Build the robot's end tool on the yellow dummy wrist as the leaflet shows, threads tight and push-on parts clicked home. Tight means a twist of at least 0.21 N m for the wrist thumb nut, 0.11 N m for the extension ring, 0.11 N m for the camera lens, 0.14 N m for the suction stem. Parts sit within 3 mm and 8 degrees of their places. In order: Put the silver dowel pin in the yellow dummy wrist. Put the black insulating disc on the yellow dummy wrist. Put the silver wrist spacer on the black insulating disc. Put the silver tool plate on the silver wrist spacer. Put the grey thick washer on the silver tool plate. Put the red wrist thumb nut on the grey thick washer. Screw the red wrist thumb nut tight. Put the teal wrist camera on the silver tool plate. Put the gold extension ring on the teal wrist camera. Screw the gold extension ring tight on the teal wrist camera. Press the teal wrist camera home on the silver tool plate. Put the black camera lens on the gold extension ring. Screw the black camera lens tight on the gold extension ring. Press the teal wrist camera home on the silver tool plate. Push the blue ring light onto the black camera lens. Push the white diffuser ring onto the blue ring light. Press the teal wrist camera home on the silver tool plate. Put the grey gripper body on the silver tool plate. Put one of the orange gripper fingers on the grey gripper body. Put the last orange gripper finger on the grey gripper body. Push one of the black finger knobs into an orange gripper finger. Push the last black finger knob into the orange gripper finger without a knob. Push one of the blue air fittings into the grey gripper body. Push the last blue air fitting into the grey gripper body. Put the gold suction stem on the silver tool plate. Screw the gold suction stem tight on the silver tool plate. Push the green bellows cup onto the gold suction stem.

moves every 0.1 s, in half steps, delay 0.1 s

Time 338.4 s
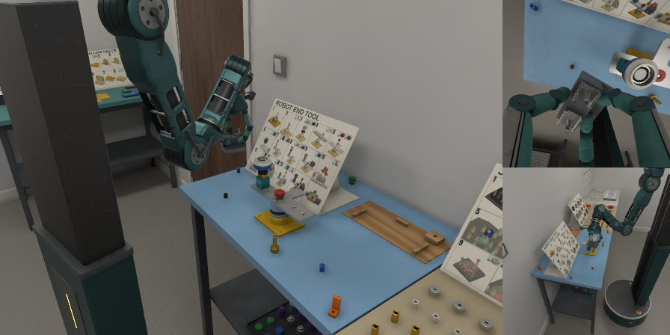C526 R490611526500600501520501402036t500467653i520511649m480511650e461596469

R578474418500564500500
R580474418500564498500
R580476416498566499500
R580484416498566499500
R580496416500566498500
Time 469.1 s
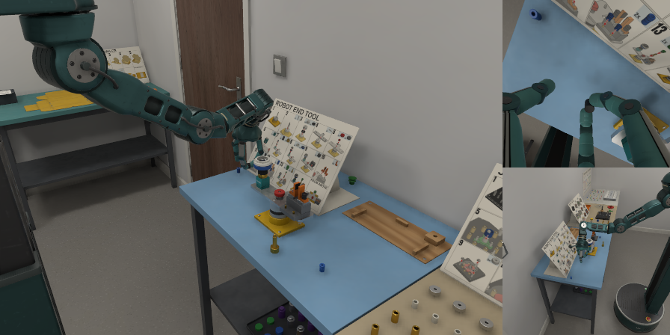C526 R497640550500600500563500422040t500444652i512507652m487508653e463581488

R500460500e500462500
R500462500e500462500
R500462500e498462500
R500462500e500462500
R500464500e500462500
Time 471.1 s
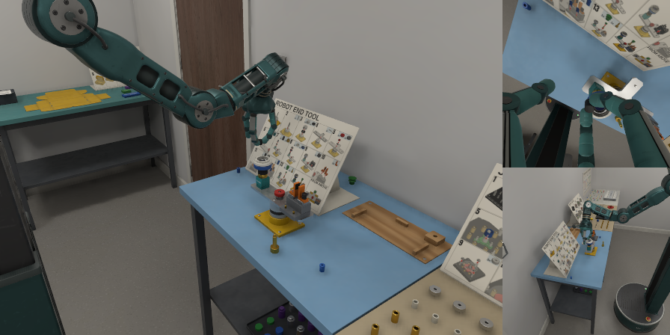C526 R509613527500600500557500418040t500444652i512507652m487508653e468571473

R549504409498506500500
R549508409498506500500
R548516412498506500500
R548524413498508500500
R542536423
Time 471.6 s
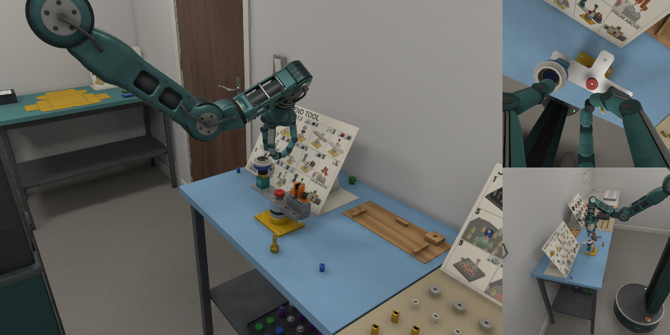C526 R523615502500600499553500415040t500444652i512507652m487508653e474573460

R534544438498504499500
R521548460
R510544481500502498500
R503526495
R501510498
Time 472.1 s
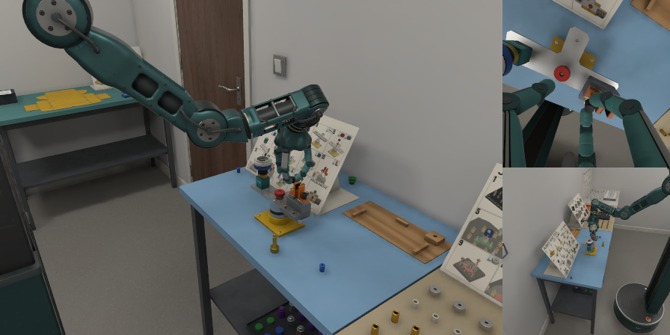C526 R529627490500600499550499413040t500444652i512507652m487508653e475573455

R500500500500500500500
hold
R500500500
R502502500
R503504497500500502500
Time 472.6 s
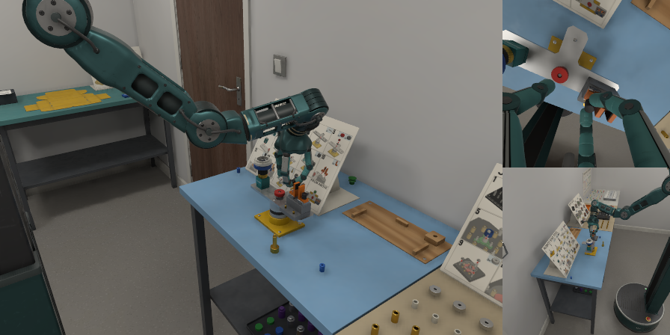C526 R529628490500600499550499413040t500444652i512507652m487508653e475573455

R503504497501502504500
R503504497
R503506497
R502508500
R500508500
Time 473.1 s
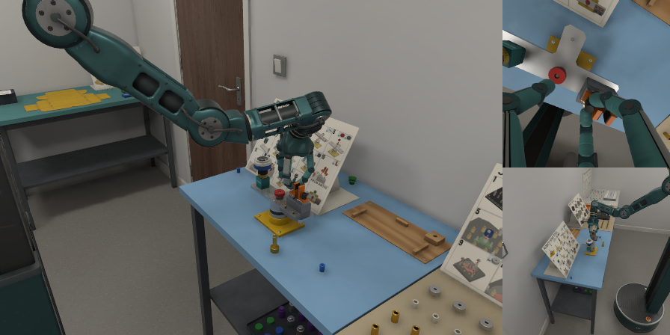C526 R530629489498600499549500413040t500444652i512507652m487508653e477572455

R498510500
R498510500
R498510500
R500510502
R500510502
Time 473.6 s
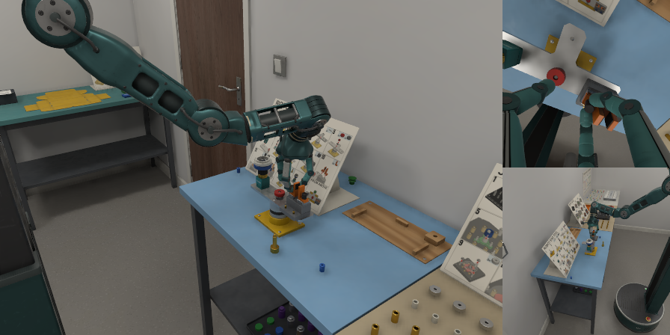C526 R530632489498600499549500413040t500444652i512507652m487508653e477572455

hold
hold
R500504502i505503499m495503499
hold
Rm495503499
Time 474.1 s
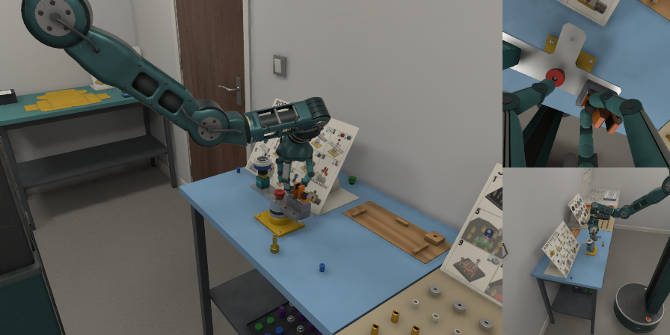C526 R530632489498600499549500413044t500444652i514508651m484509652e477572455

Ri506503500m494504500
Ri507504501m495503501
Ri505503501m497502501
hold
hold
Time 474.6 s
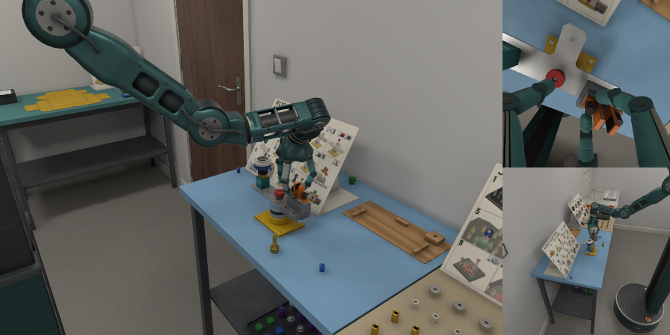C526 R530633489498600499549500413055t500444652i522512652m478513652e477572455

hold
R500474500
R500446498
R499426488502504500500
R496424474503512497500
R491446455505522495500
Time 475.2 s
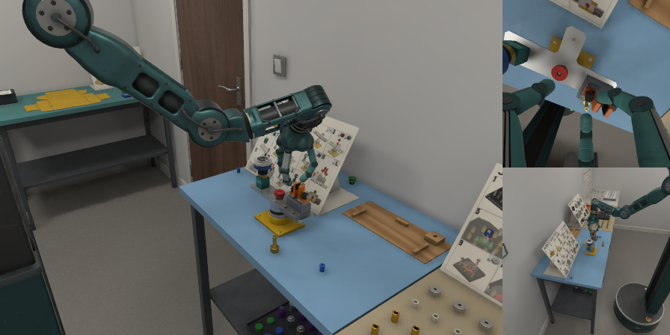C526 R530620488499600500547501412055t500444652i522513652m478513652e476574453

R486478437506528492500
R478508423505530495500
R468528413501526498500
R463540412500522500500
R460546417499520502500
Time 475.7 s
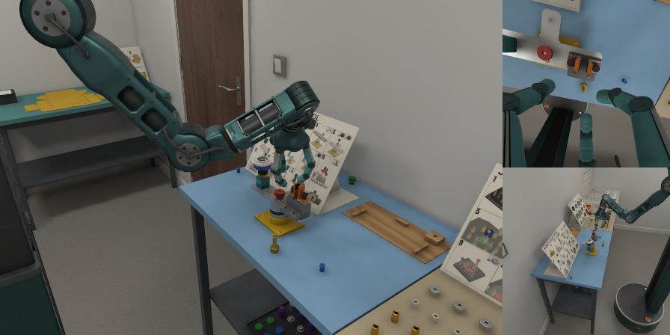C526 R524619469505600504525502403055t500444652i522513652m478513652e463586441

R461548419497518503500
R459550420495516505500
R457548422497516505500
R456548423497516505500
R456548423497516505500
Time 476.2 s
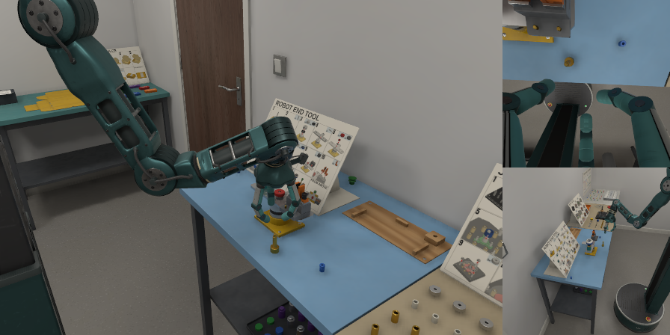C526 R513632447502600502508501400055t500444652i522513652m478513652e448593433

R456548423497516505500
R459550422499518502500
R464550423498520500500
R467548426498520500500
R468544432500518500500
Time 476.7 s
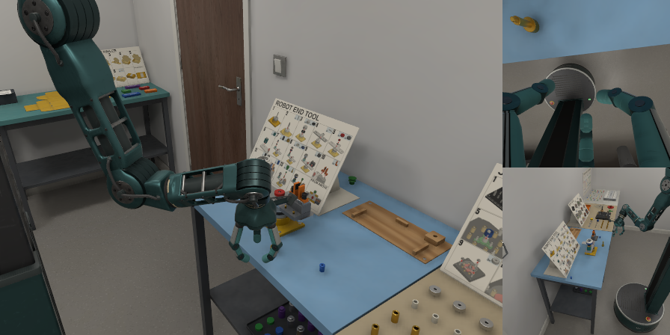C526 R501646426500600500491500400055t500444652i522513652m478513652e437596429

R476536444500516500500
R481526457498512500500
R490514478
hold
hold
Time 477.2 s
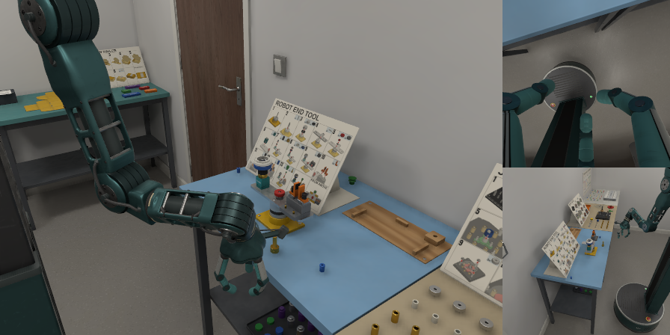C526 R496653414500600500481500402055t500444652i522513652m478513652e434597427

hold
B503500500
B512500500
B525500500
R505502503500500500500 B538500499
